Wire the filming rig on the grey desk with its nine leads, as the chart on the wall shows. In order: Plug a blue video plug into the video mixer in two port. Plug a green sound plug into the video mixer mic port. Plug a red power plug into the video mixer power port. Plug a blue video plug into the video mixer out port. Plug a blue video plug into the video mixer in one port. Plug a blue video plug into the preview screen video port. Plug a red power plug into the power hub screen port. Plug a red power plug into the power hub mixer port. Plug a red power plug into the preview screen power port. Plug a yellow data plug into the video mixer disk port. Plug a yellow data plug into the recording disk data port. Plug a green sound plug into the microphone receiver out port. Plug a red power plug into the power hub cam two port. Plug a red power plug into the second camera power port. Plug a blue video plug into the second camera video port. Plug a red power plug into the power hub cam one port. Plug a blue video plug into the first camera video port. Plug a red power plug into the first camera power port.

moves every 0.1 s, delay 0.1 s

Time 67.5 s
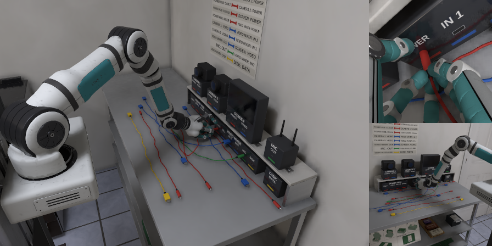C532 R532683520578549539455587481030t500456647i508497646m508511649r494510649l490498647e458562456

Ri492500496
hold
Rt500513500i509496500m504506498r494506499l497498497
Rt500518500i522494499m508511498r491511498l481492498
Ri524494499m508511498l479492497
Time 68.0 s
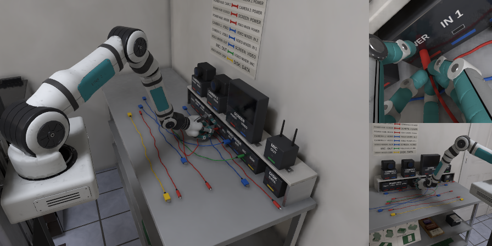C532 R532683520578549539455587481028t500463647i511495646m509512647r492512647l489497646e458562456

Ri513497501m507510499l485495501
Ri502499501m505507499l497499501
Ri497501501l502501502
Ri497501500l503501501
Rm500501501
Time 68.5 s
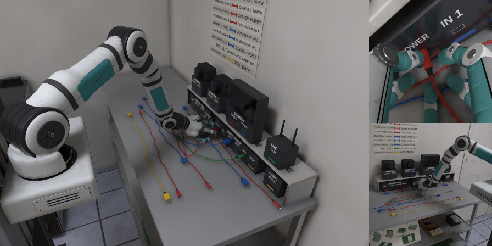C532 R532683520578549539455587481039t500474647i526492647m518524645r485521646l474491647e457562456

Ri499500500
Rm499499501
R498497498t500496500i503499500m501502500r497503500l497499500
R496494498t500493500i507498500m503504500r495506500l493498500
R492489496t500490500i510497500m505507500r494508500l490497500
R488483494t500489500i511496500m507510500r493509500l489497500
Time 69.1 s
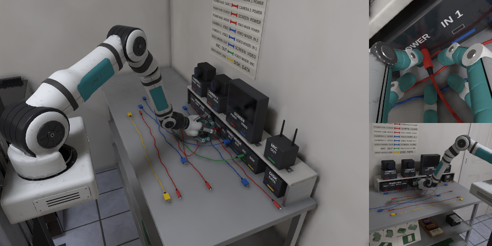C532 R531682520578549539455587481045t500470647i528491646m519526646r483524646l472491647e457561455

R481479492t500489500i511496500m509512500r493510500l489497500
R471481488m508510500r495507500
R464484485i504499500m505507499
R463484484
R463484485m501501500
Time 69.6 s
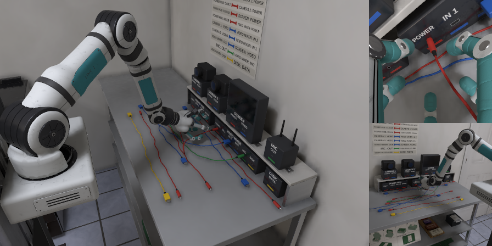C532 R519673515578549539455587481075t500456647i541486646m529539646r474535646l459487647e450549454

R463485485m498497501
R463484485m497495501
R463484485m497496500
R470487487
R486493493m499499500
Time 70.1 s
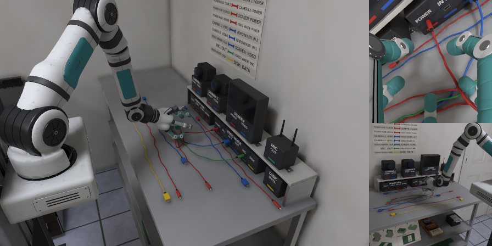C532 R498665506578549539455587481073t500456647i541487646m527537647r474536646l458487647e438537451

Rm499499500
hold
hold
R499499499
B500502500
